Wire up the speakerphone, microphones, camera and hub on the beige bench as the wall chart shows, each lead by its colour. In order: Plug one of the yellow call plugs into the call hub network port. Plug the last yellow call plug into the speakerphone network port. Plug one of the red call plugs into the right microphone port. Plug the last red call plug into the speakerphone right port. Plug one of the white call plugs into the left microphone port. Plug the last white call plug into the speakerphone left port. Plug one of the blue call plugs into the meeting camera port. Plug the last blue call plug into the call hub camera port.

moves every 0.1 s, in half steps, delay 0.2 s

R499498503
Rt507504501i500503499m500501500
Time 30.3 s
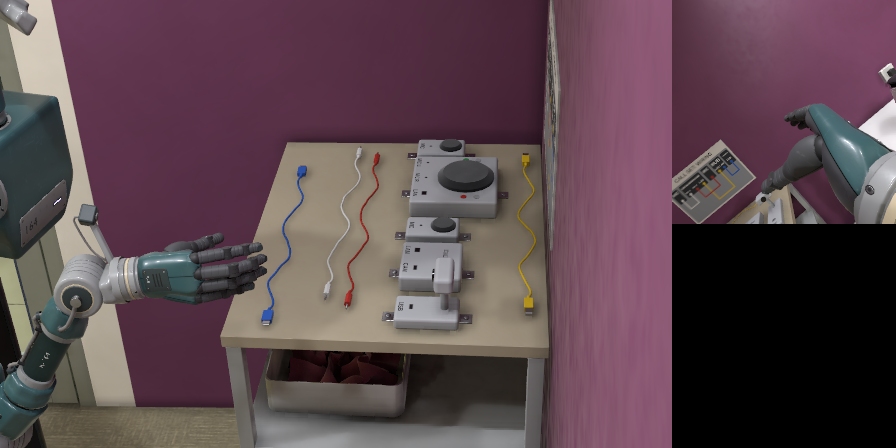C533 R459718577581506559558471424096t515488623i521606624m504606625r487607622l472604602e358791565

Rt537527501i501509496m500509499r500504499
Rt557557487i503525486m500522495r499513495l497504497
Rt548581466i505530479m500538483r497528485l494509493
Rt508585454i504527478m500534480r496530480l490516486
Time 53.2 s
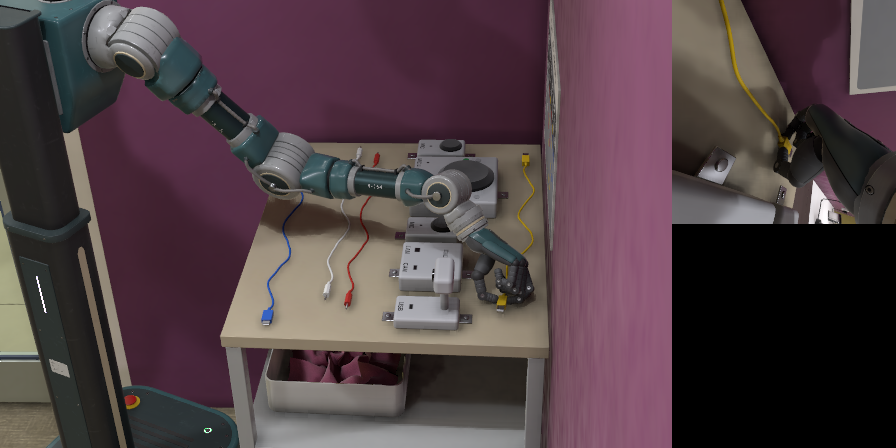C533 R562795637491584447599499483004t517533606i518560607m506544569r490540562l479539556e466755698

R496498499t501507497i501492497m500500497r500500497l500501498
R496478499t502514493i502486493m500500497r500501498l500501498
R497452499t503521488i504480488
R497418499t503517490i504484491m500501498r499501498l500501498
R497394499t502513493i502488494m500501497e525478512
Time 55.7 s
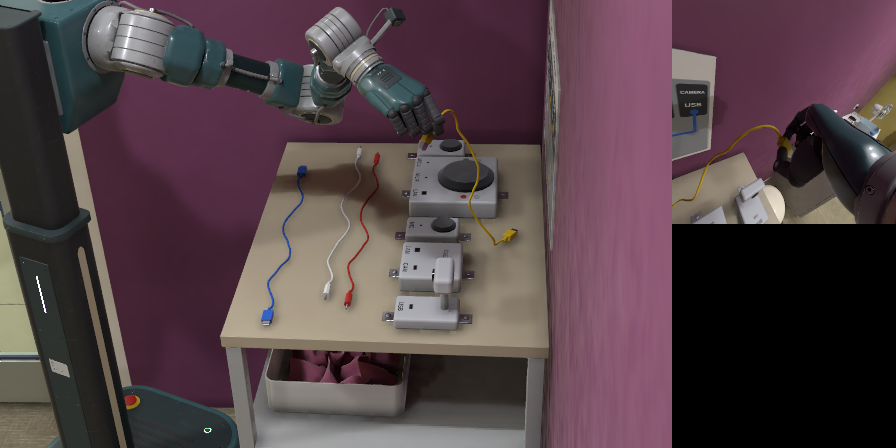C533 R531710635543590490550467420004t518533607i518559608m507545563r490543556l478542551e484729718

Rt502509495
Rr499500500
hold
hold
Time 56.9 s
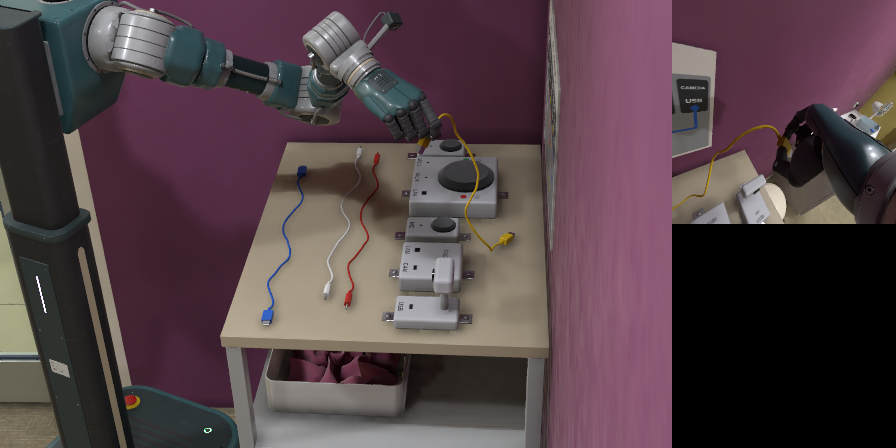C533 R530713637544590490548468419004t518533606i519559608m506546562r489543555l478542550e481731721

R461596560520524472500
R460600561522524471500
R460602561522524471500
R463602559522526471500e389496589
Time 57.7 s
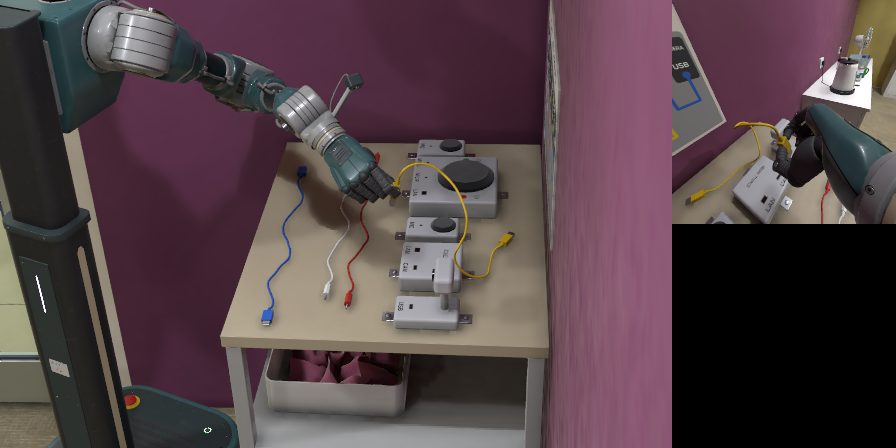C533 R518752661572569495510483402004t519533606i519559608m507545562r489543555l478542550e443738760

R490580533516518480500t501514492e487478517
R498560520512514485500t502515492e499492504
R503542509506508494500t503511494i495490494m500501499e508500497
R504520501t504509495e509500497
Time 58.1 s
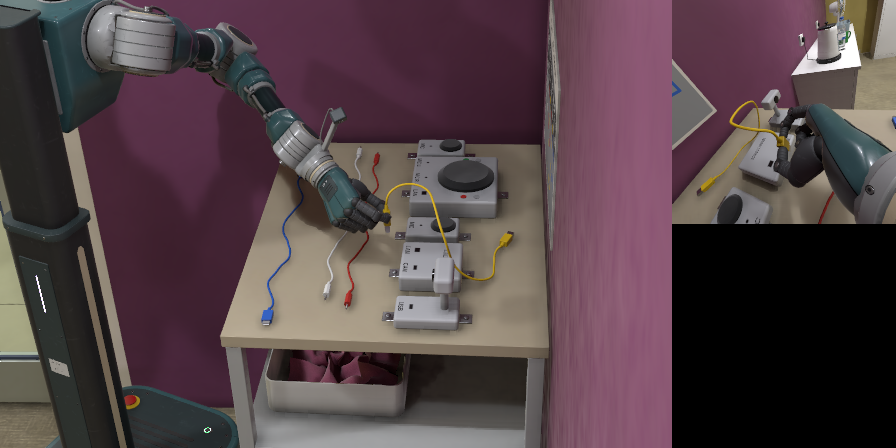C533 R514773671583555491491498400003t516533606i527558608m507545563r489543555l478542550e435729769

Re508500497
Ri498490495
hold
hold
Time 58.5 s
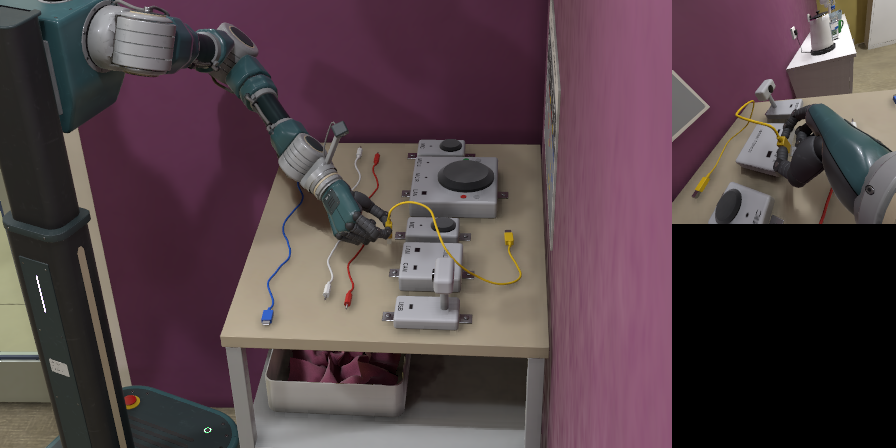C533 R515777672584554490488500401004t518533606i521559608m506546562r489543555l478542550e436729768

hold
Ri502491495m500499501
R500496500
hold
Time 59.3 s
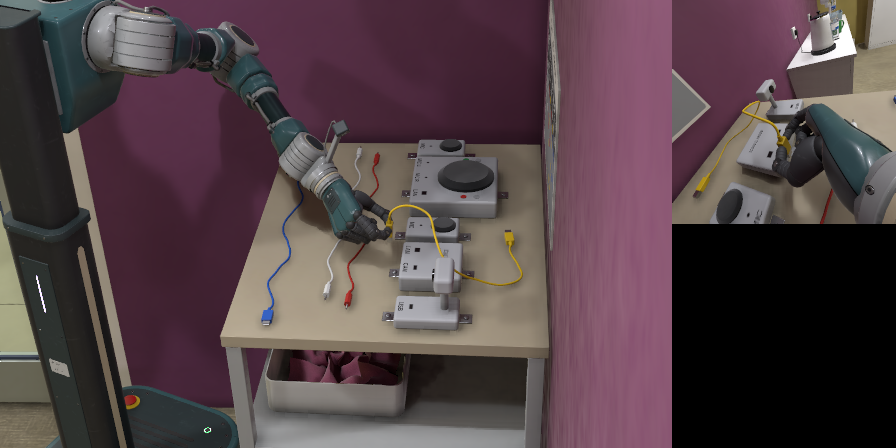C533 R516776672584553490489500401004t519533607i519559608m507545563r489543555l478542550e436729768

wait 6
R510500499
R525502498498500501500e530490494
R539502495494500500500e537490489
R543504496492498501500e531500485
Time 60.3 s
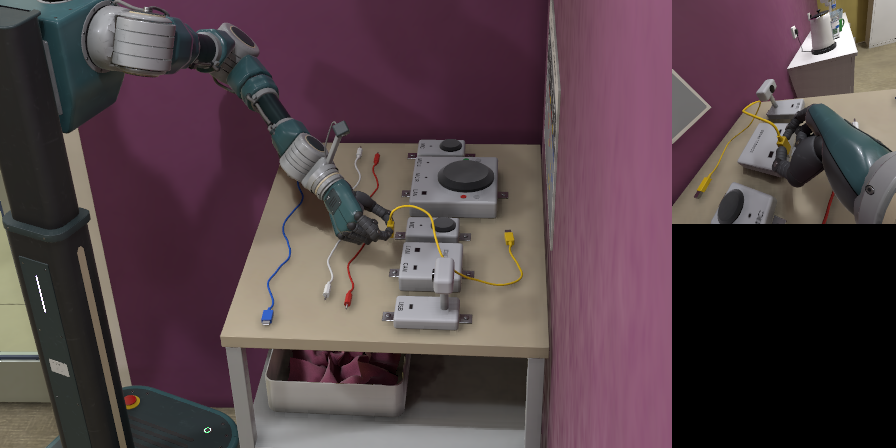C533 R518776672584553490489499401004t519533607i519559608m507545563r489543555l478542550e439728768

R539506497487498500500e518514485
R529508498487498500500
R516508499
R508508497497500499500
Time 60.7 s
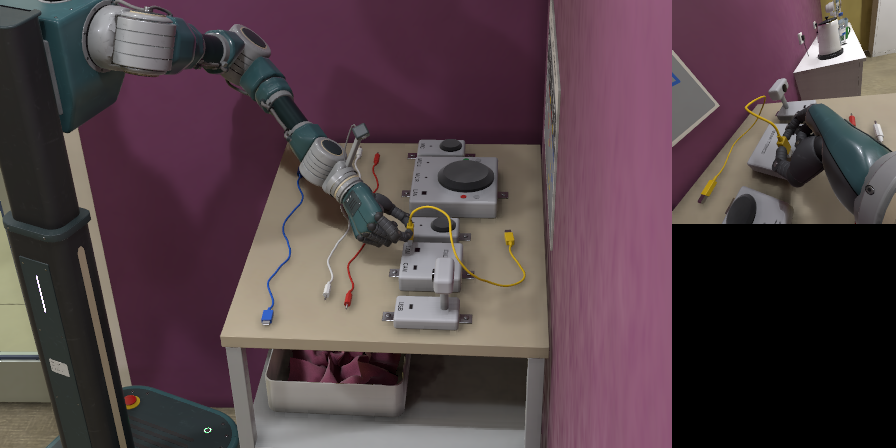C533 R526778671584553487490492401004t519533607i519559608m507545563r489543555l478542550e443730765

R501510497
R498510501
R498510501
R497510499e502504495
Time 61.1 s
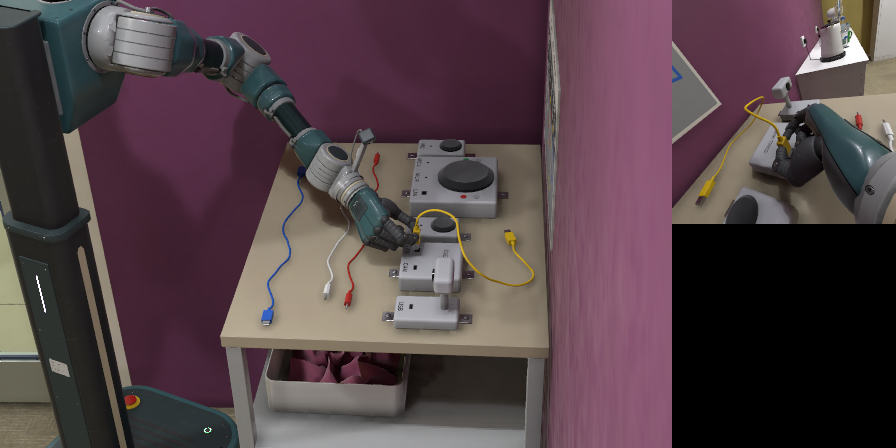C533 R528780671584552486490490401004t519533607i519559608m507545563r489543555l478542550e442732764

R497508499498500501500e505500496
Re504500499
Rt500512494i502489494
R498502501t499514492i502487492
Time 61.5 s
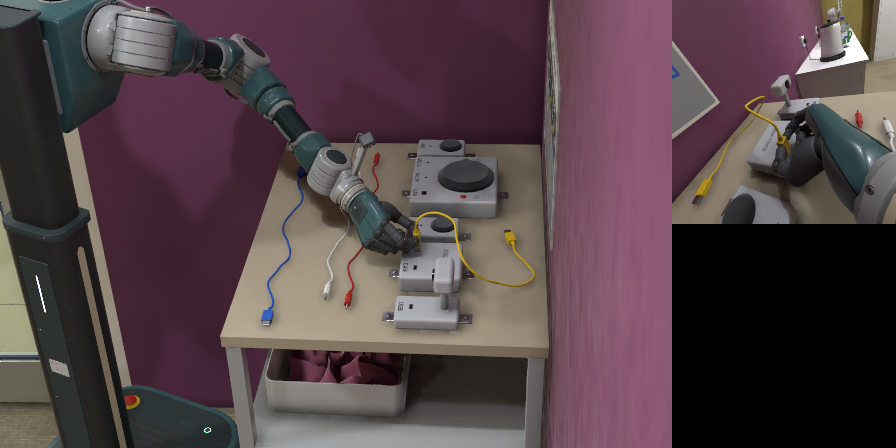C533 R528781671584552486489490401004t520533606i519559608m507545563r489543555l478542550e442733763

Rt500516491i502485491
Rt500518489i503483489
Rt501520488i504481488
Rt501521487i504480487
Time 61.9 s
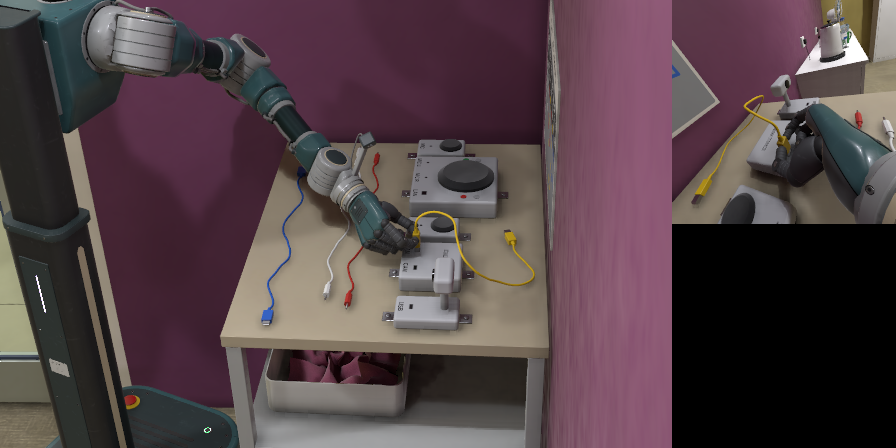C533 R528782671584552486489490401004t519533606i519559608m507545563r489543555l478542550e442733763

R498508501i504480487
R498514501498500501500
R498518501496500501500
R498520501496500501500
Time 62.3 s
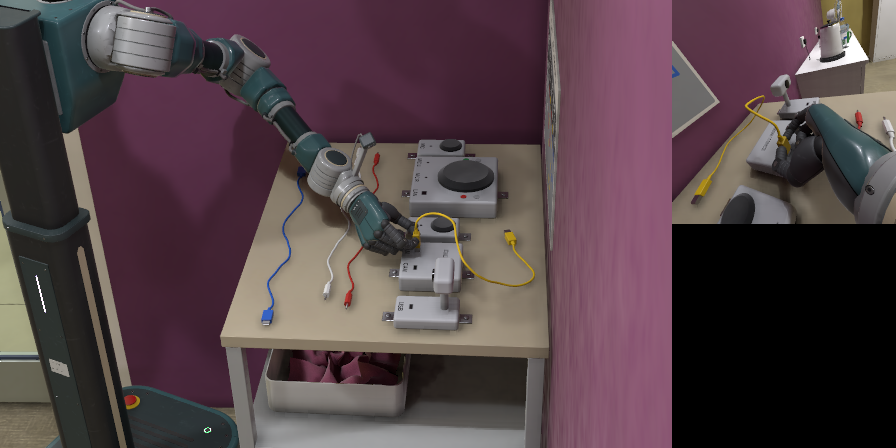C533 R528782671584552485489489401004t520533606i519559608m507545563r489543555l478542550e442734763

R498524501496498501500
R497526499496498501500
hold
R498514501
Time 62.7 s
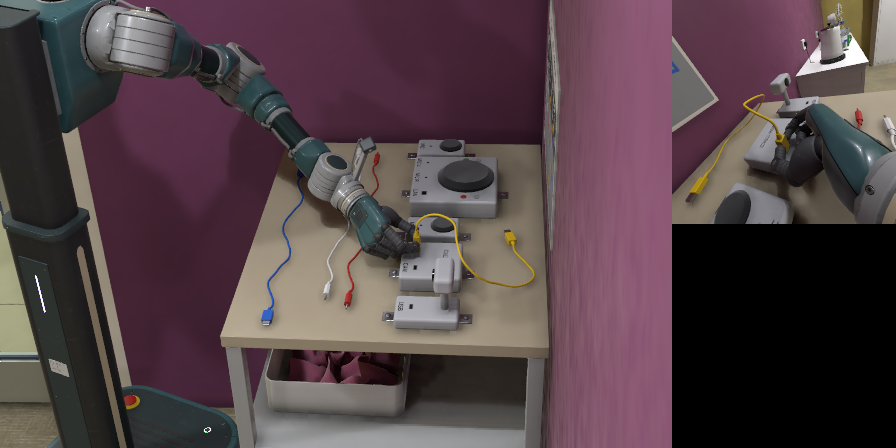C533 R528785671584552484490486401004t522533606i519559608m507545563r489543555l478542550e440737762

hold
hold
R498504501503500501500t497520488i504480486
R498498501504500501500
R498492501506500500500
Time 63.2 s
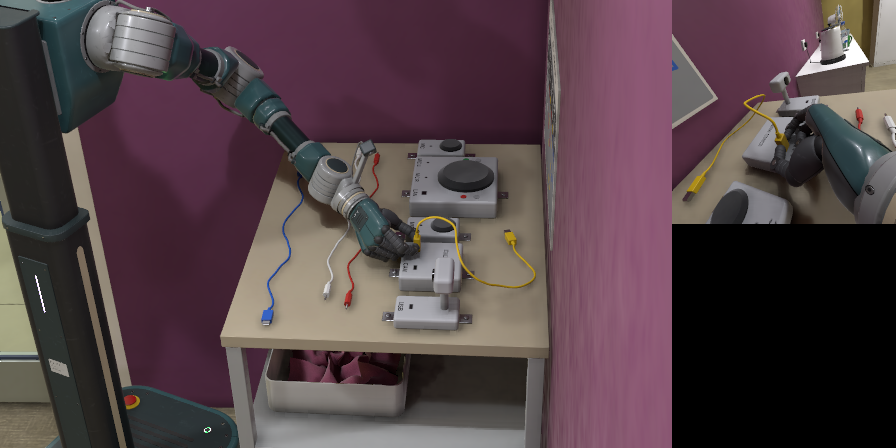C533 R528785671584552484490486402004t522533606i519559608m507545563r489543555l478542550e440738761

R497486499
Rt498519489i504481487
R497490499501500497500t499519487i504480486
Rt500521486i505480485
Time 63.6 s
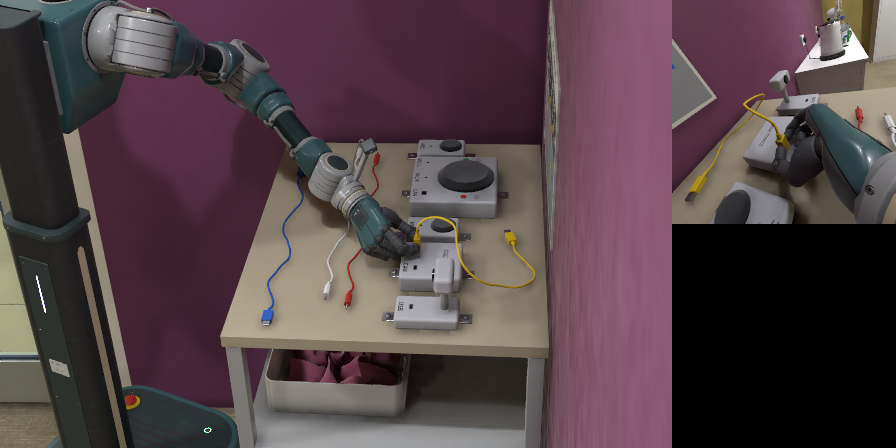C533 R528785671584553486490489401004t519533607i518559608m507545563r489543555l478542550e442735763

R496492499
hold
hold
hold
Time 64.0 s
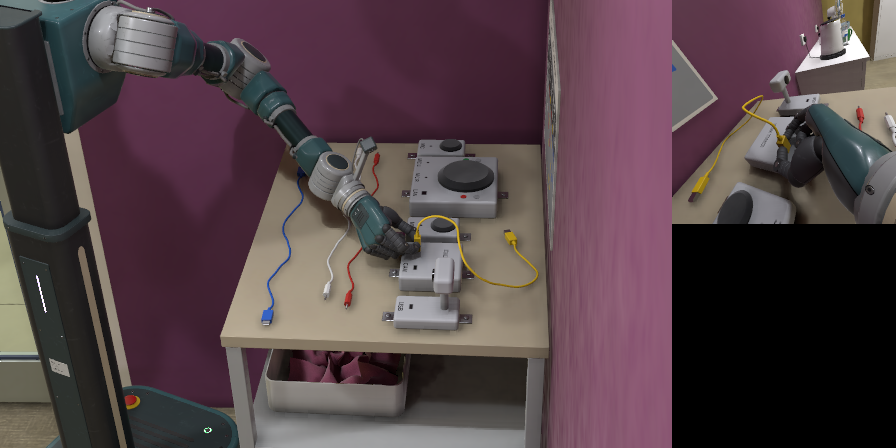C533 R528784671584552486490490401004t518533607i518559608m507545563r489543555l478542550e442735763

hold
R496502499e508498497
R495508498t501516490i503484489e506502494
R496506499t500506497i501494497e507500495
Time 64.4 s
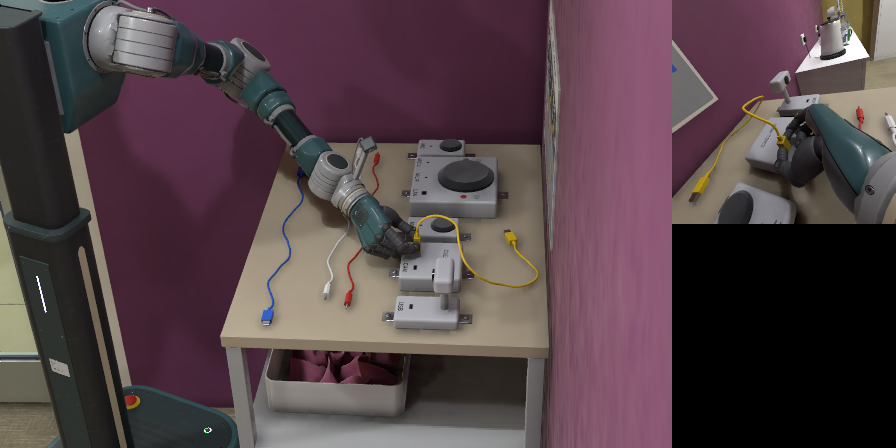C533 R528784671584552486490490401004t517533607i518559608m507545563r489543555l478542550e442735763

R496500499t499499500i499500500
Rt499498500i499502500
Rt499498500i499502500
Rt500498500i500503500
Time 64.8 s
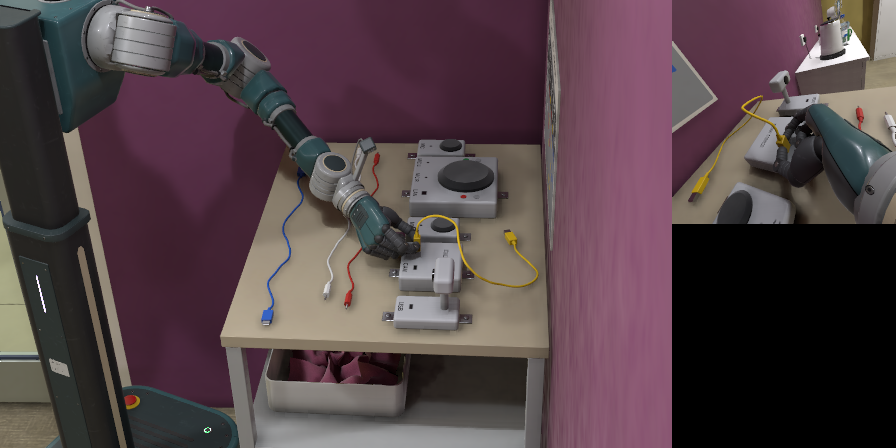C533 R528784671584552486489490401005t517532607i518560608m507545563r489543555l478542550e443734763

Rt499495500i499506500m500500502r500499501l500499501
Rt500496500m500499506r501497503l501497503
Rr500499505l500499504
Rm500500506r500499504l501499503
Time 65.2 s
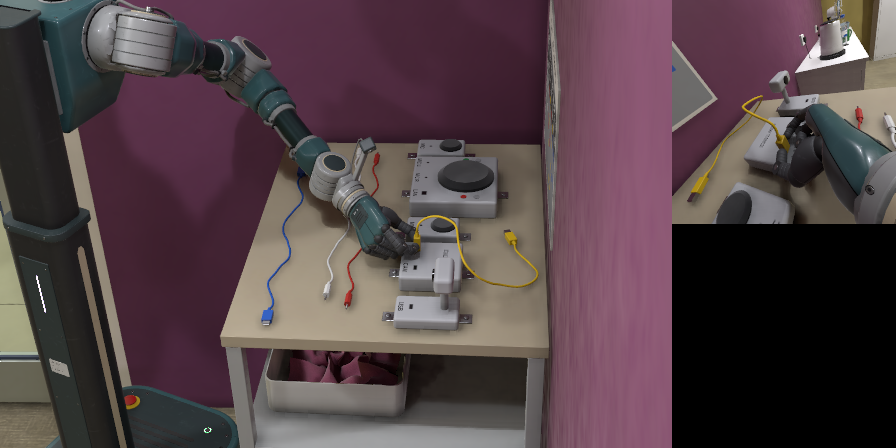C533 R528784671584552486489490401012t517528607i517565608m507545564r490543556l478541551e443734763

Ri500500499m500500506r500499506l501500505
Rr500499505
Rr500500504l500500504
Rr500500502
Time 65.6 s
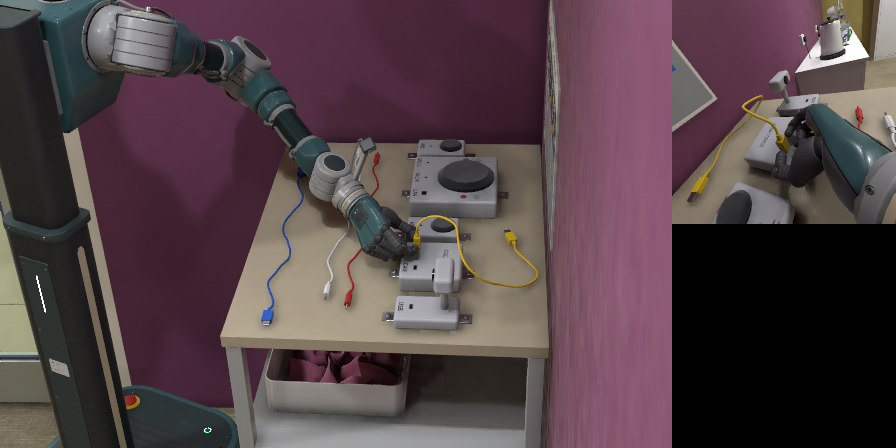C533 R528784671584552486490490401014t517527607i517567608m507544573r490540563l479539557e443734763

R497498499
R488488502499496503500
R474474505496492506500e506468517
R467460507492482513500e518448521
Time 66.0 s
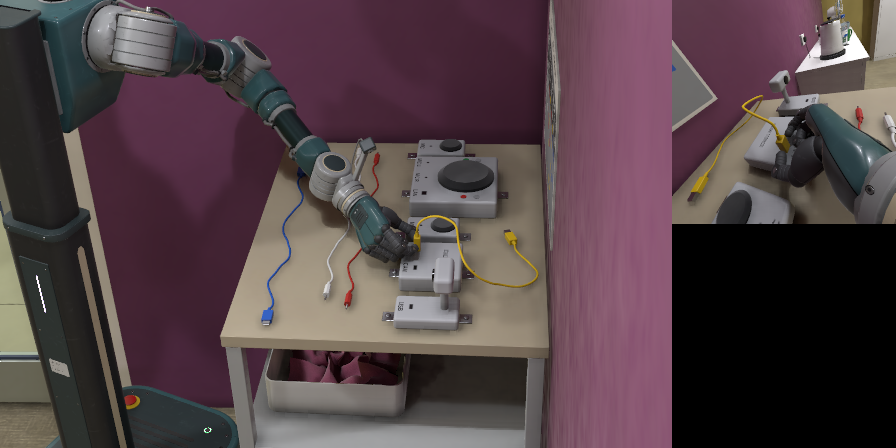C533 R527784671584553487491490401014t517527607i517567607m507544574r490540566l478539560e443733763

R467448509488472519500t500499499i500501500e534430520
R476444510485464524500t499494499i499507500e548422511
R487442511482460527500t499492501i499508500e553424501
R497448510482458527500t499494500e547442494
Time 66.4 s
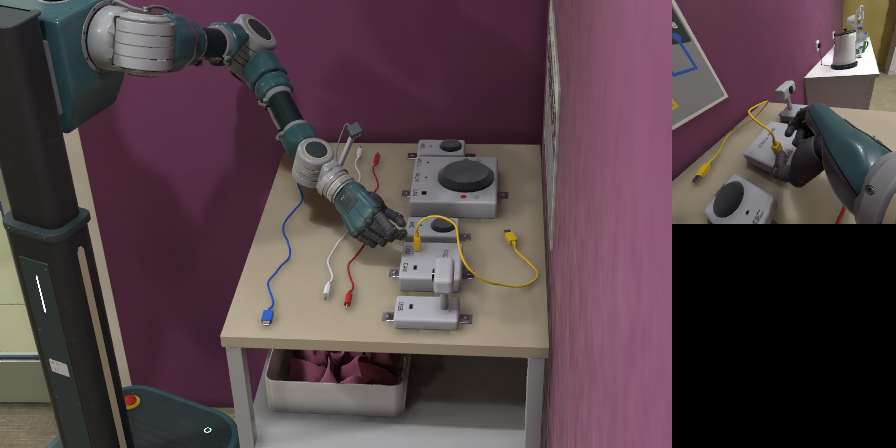C533 R522776673579560494506482402015t517526606i517568607m507544574r490540566l478539560e446724767

R505454509482458527500t500498500i500502500e541456490
R516462509483458529500e539468484
R524466509483456529500e538476482
R532472506482456527500e539484478
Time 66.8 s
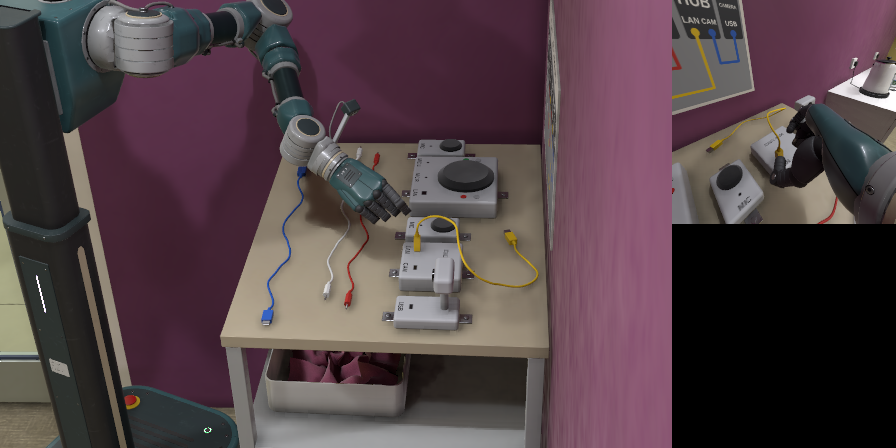C533 R521766675565575507539474411025t516519606i516575608m507544574r490540566l478539560e455711766

R538478506482458527500e540486474
R546486505482458527500e542488469
R551492506482458527500e539494467
R558498503482458527500e536516462
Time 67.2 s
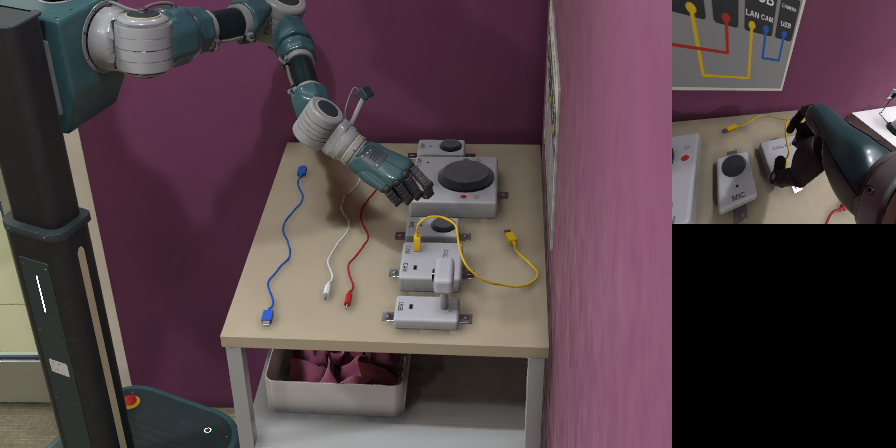C533 R528762677545589512568475432025t516519606i517575608m507544574r490540566l478539560e463707762

R563506504480458528500
R566516502480458528500
R571524503482458527500
R564530501483462525500
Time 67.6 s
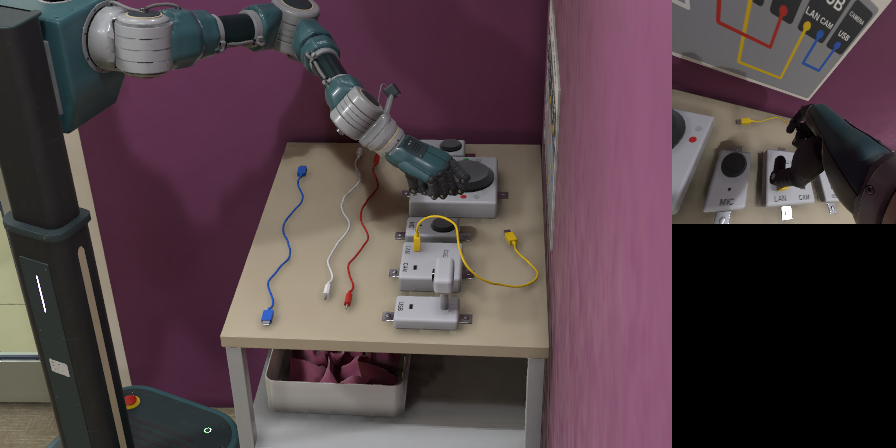C533 R542764678519598509592486463025t516519606i517575608m507544574r490540566l478539560e472709752

R552532499486470522500
R534530501490478514500
R520528502494486508500
R509520501
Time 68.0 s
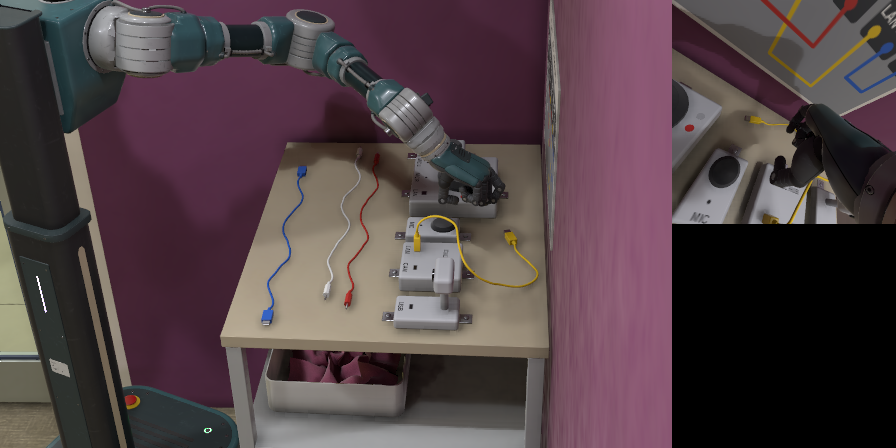C533 R552770678502600502599498484025t516519606i517575608m507544574r490540566l478539560e477713745

hold
R497500499
hold
hold
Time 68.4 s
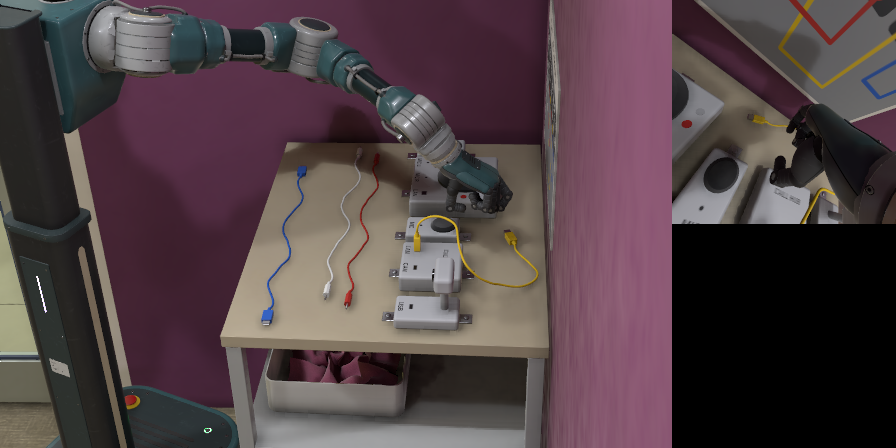C533 R554773678500600500599500488025t516519606i517575608m507544574r490540566l478539560e479716742

Rt507503502i499505503m500500503
Rt528517503i500524508m499503521r500497508l501499503
Rt545536496i503544505m497538549r498515541l499502522
Rt543553481i509555489m497591536r492562552l490530542
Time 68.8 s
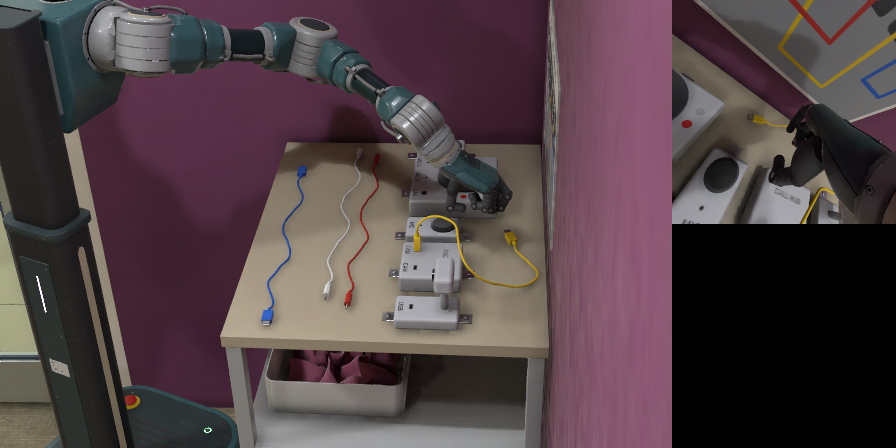C533 R554773678500600500599500488025t521521608i516579610m507543577r490540566l478539560e479716742

Rt519560469i508540483m500598505r493597524l483568532
Rt494550469i507516489m501563481r495581493l483577500
Rt491527480i504507493l488550482
Rt492510492i502502498m500501499
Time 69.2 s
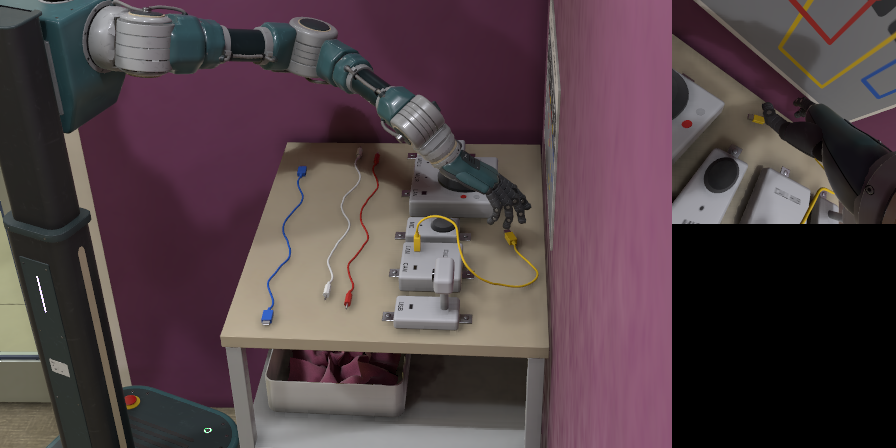C533 R554774679500600500599500488035t569592580i525639601m504644611r483629611l462602601e479716742

Rt495496507i502494506m500470516r501486509l499501500
Rt490487516i502479517m501415509r504435515l504473516
Rt482481519i502474518m501400465r507404481l514430507
Rt477483512m501434439r506425445l518423470
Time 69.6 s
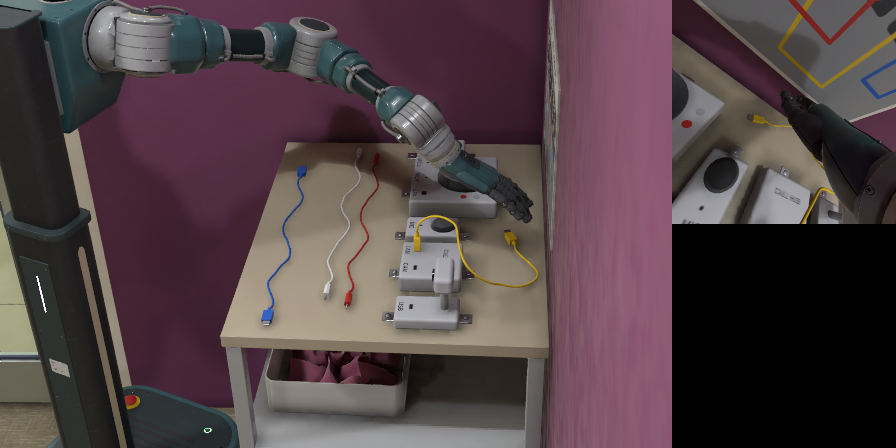C533 R554773678500600500599500488008t557596582i528632608m504606626r484612619l460612595e479716742

Rt482492504r503468447l511452454
Rt491496501i500494503r501496475l506489465
Rt498497502m500500495r500500493l502501486
Ri500497502m500500498r500501495
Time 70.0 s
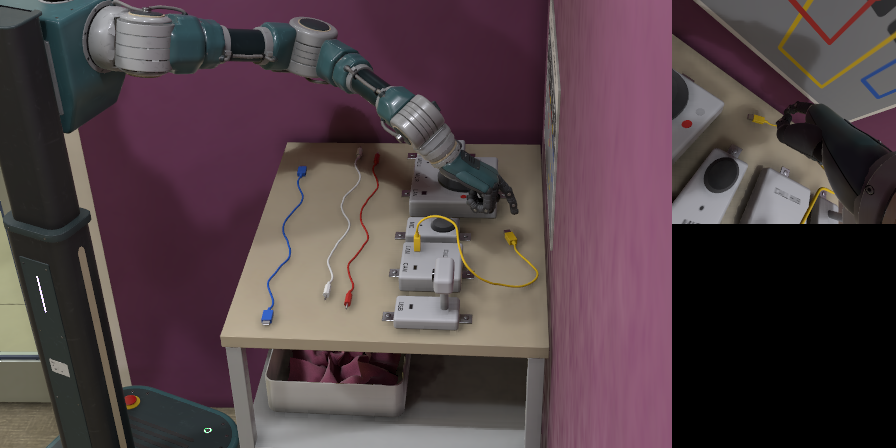C533 R554773678500600500599500488000t533581594i529613619m505540566r490536564l477537560e479716742

R503504503t500498500r500501496
R512514511501500497500l500500499
R519530519
R522540522e502514489
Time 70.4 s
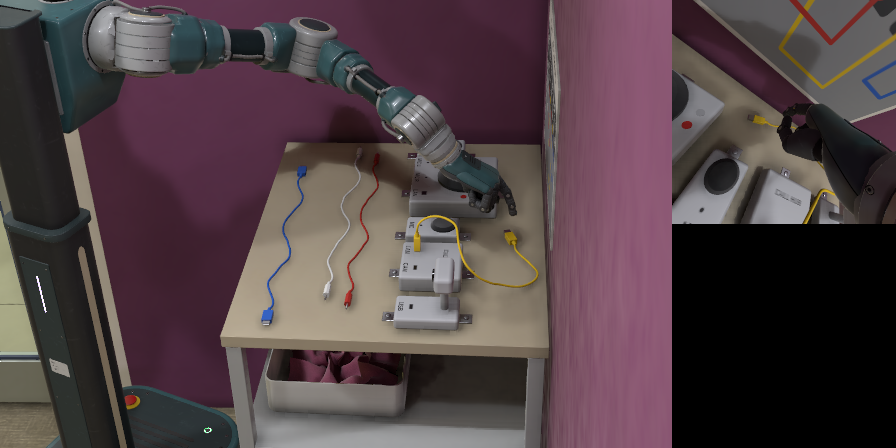C533 R556775680500600500599500488000t533578594i529610621m505540564r490537559l478537555e479716741

R519548519e502516487
R515550512e499522485
R508548506e499526484
R503540503e499522485
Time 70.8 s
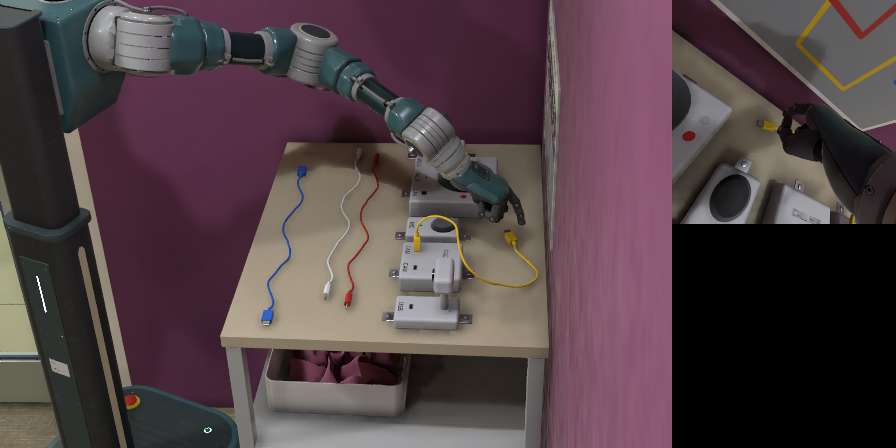C533 R560785683501600501599499488000t533578594i529610621m505540564r490537559l478537555e478720740

R498528501
R498518501
R497510499
hold
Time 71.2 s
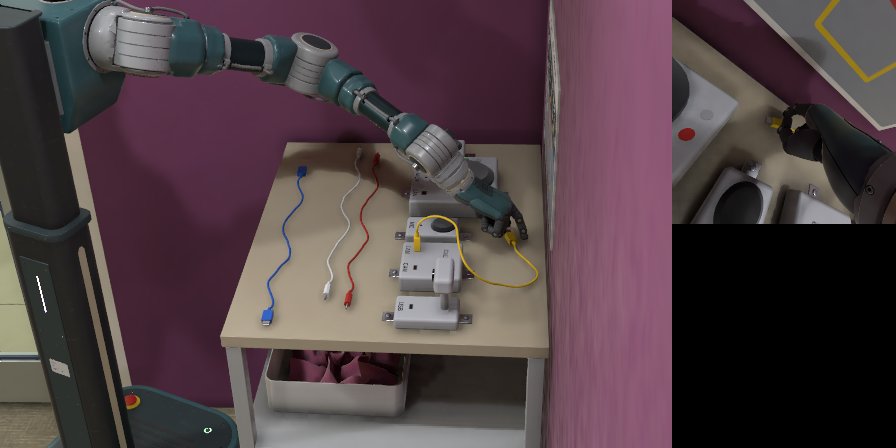C533 R561791684501600500599499488000t533578594i529610621m505540564r490537559l478537555e478723738

hold
hold
R490498501
R484498501
R477498502
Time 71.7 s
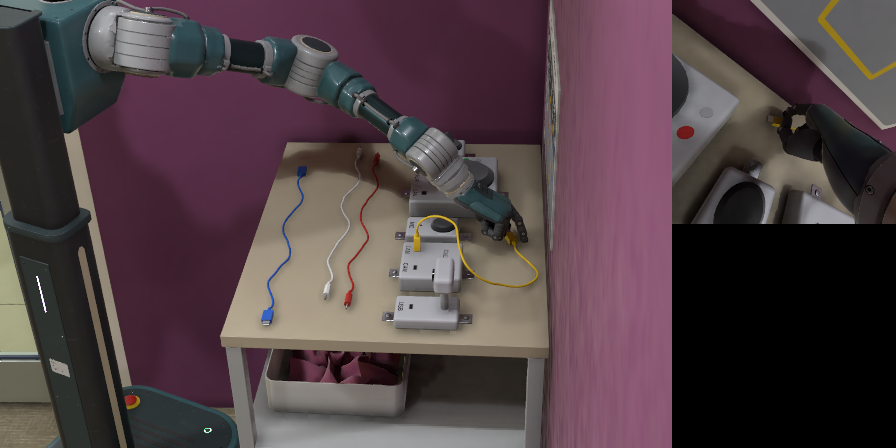C533 R561792684501600500599499488000t533578594i529610621m505540564r490537559l478537555e478723738

R475498500
R477498500
R483496500
R491480499
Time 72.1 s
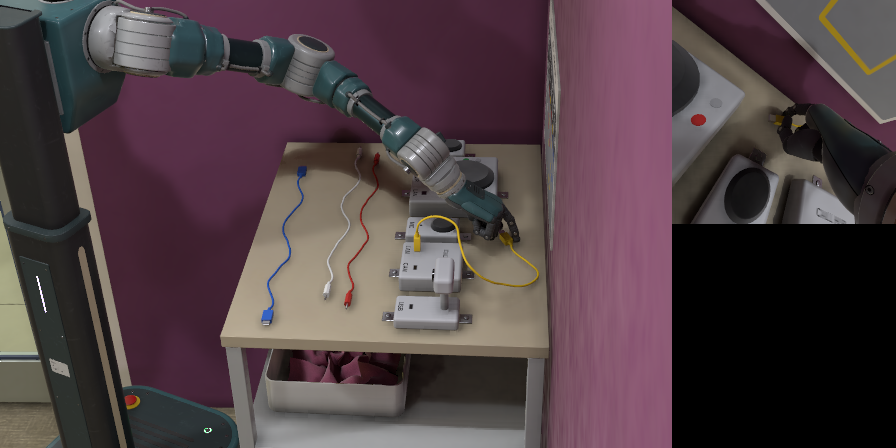C533 R557792684501600500599499488000t533578594i529610621m505540564r490537559l478537555e476724741

R498460501
R497440499e510464509
R494432500
R485432499
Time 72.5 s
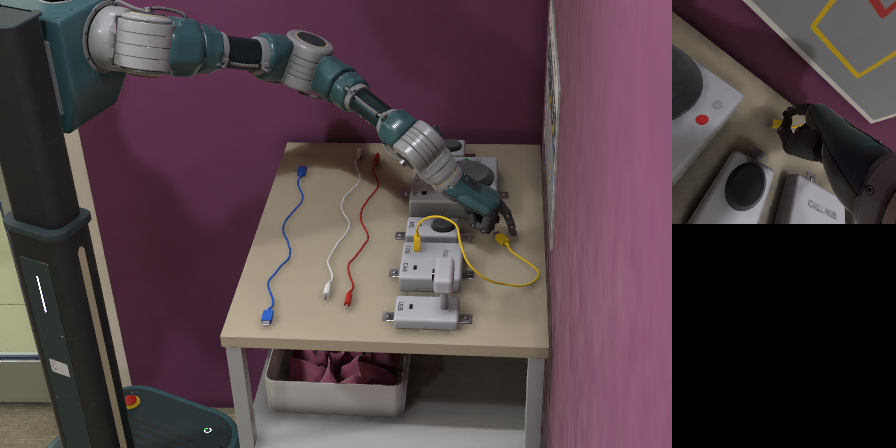C533 R556785684501600500599499488000t533578594i529610621m505540564r490537559l478537555e476720743

R479440501
R483462500
hold
R497498499
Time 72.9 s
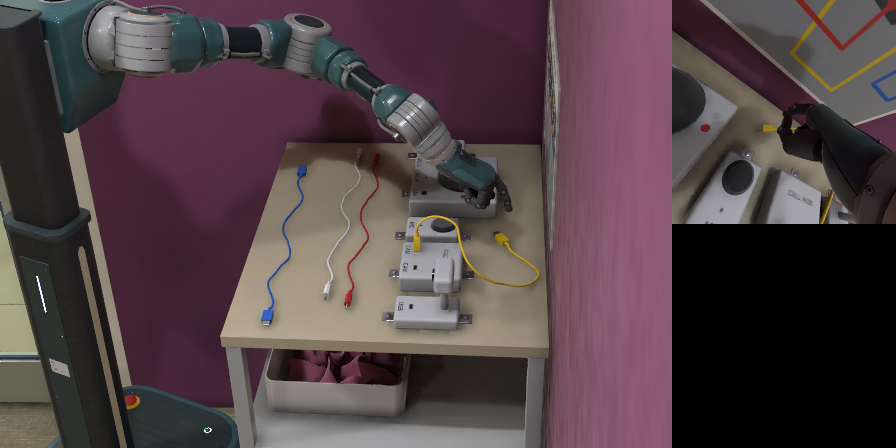C533 R553774684501600500599499488000t533578594i529610621m505540564r490537559l478537555e476715746

hold
hold
Rt500494508i498499500m500500501
Rt497473524i493498502m500501503r500501501
Rt490436531i490497502m501502507r500501503l501500501
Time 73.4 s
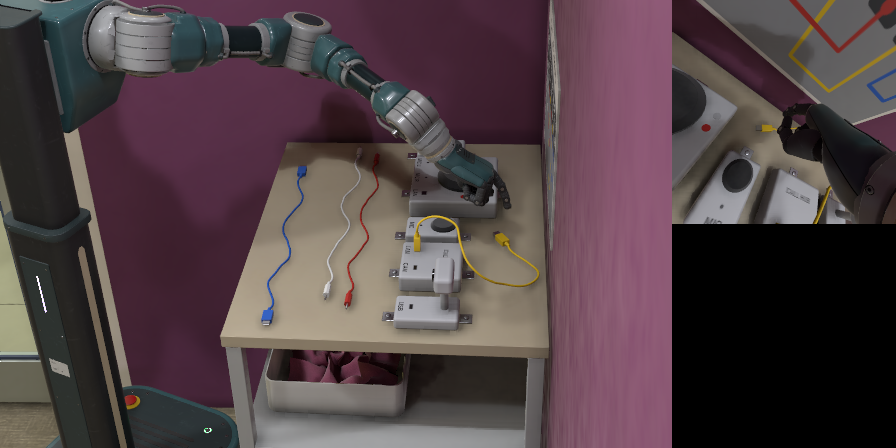C533 R553774684501600500599499488000t533578594i529610621m505540564r490537559l478537555e476715746

Rt486426521i491496502m501501507l501500502
Rt486442505i493497501m501501505r500502505l501501504
Rt490467495m500502504
Rt495486496r500501503
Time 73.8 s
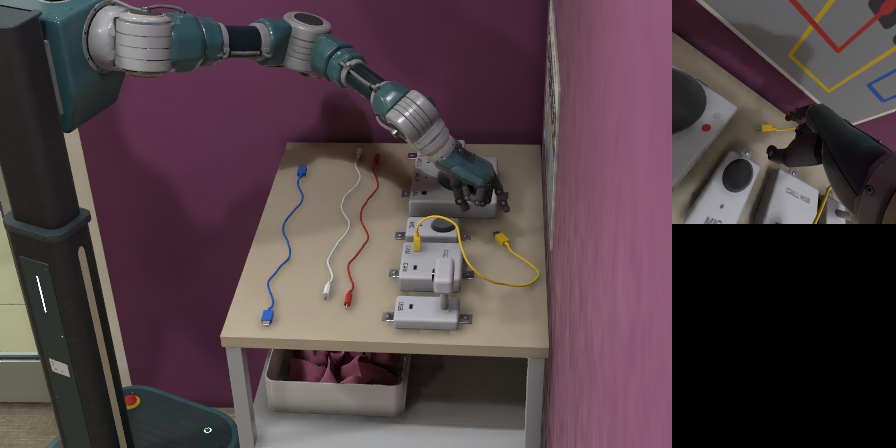C533 R553774684501600500599499488050t522509628i518607624m506541571r490538562l479537556e476715746

hold
Rl500501501
hold
Rt500504501i500499500
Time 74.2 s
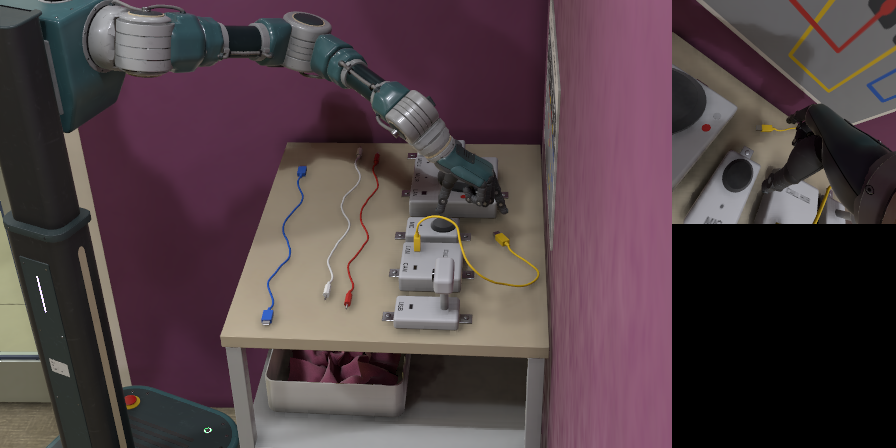C533 R553774684501600500599499488071t515488623i515604624m506543574r490540566l478539559e476715746

R493492498504498499500t500512501i500493501
R486482496508496499500t501515501i500489501
R492488490519492500500t500514496i500491500
R508502487530488500500t500512489i500494498
R535526479538484500500t501512484i500493490
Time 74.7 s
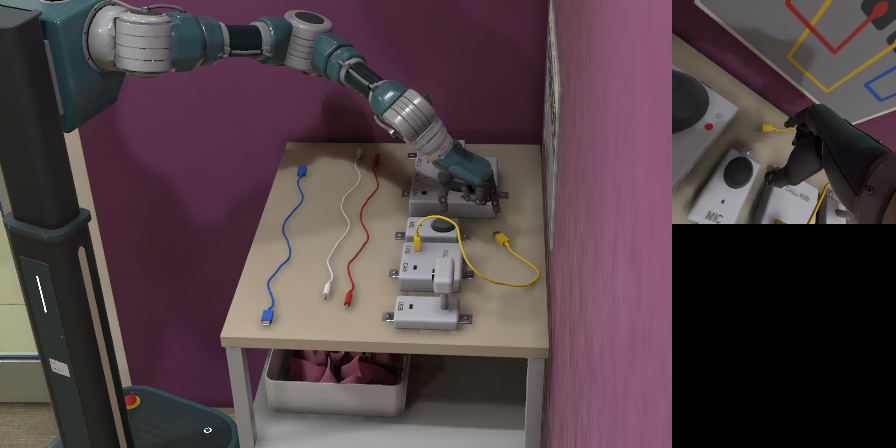C533 R552772684501600507600499491049t515504623i515591626m506543574r490540566l478539560e478713744

R560544479542484500500t501509487i501489483
R567552479538486500500t501511493i501490485e552510368
R560550484529488498500t500509497i501491491
R540542493518492498500t500505499i501491497
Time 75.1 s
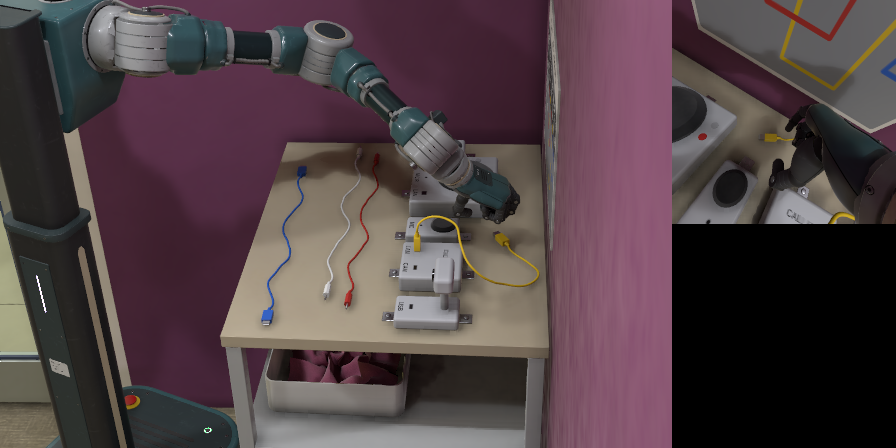C533 R562780681498594533600501502028t517518607i516578610m506543574r490540566l478539560e489714722

R521534499510496499500i500495500
R507522502i500496500
R500510500501500497500
Rt500502500i500499500
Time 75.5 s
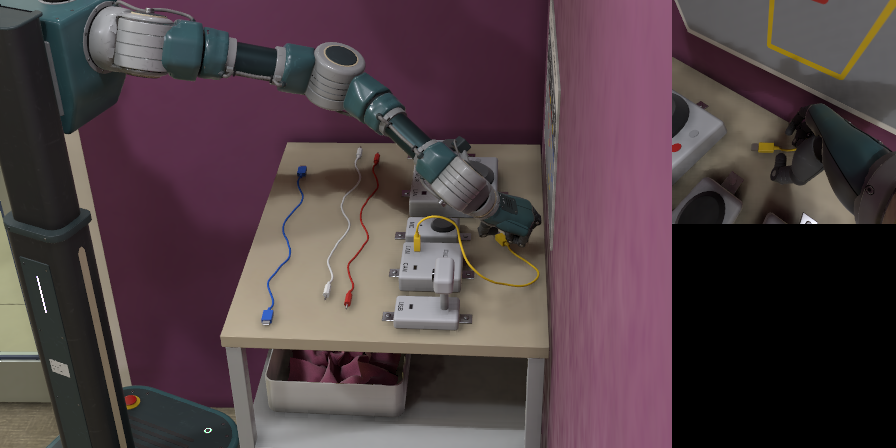C533 R569787680497591542600501507018t516523606i517570608m506543574r490540566l478539560e491717710

Rt500501499i500497499
Rt500499500i500500501
Rt501500500i500501500
Ri500501500
R496502508500498500500
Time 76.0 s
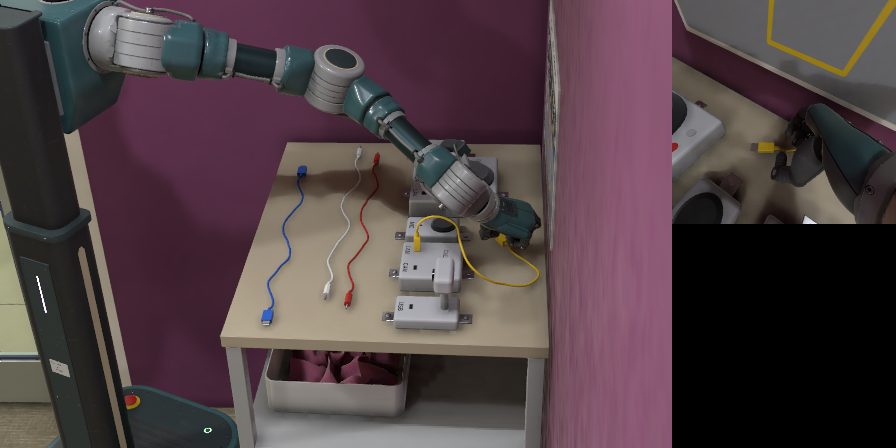C533 R569788680497591542600500507017t517524606i517569608m506543574r490540566l478539560e491717709

R496510518500494500500
R496518525500486500500
R497524522502478499500
R496526514502478499500
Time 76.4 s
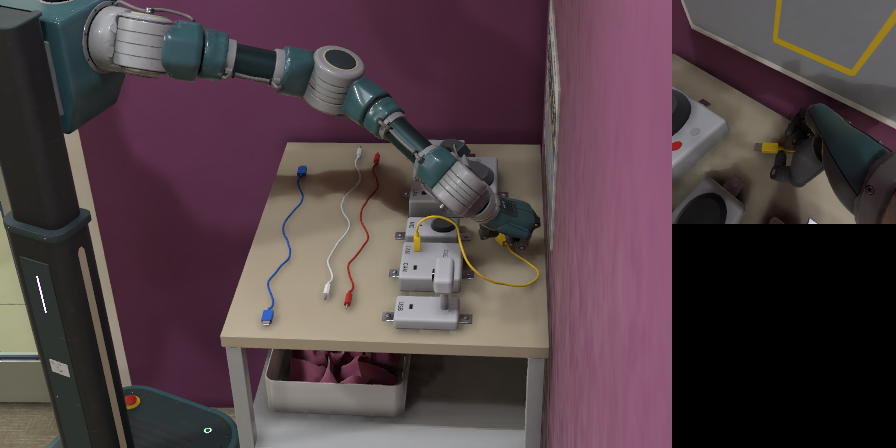C533 R568790683495591542599500512016t517525606i517569608m506543574r490540566l478539560e490719709

R496526508502486499500
R496522506500494500500
R496516501
R496508501
